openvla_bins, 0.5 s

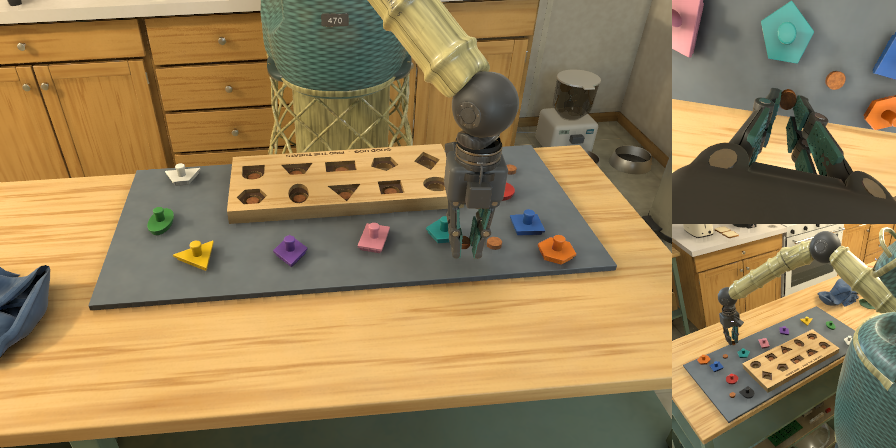R 205 25 925, 2 80 60, 100 0 -4, 20. Base. Camera 645, -2 -80 -60

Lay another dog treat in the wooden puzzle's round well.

119 55 189 128 113 118 42 128 128 128
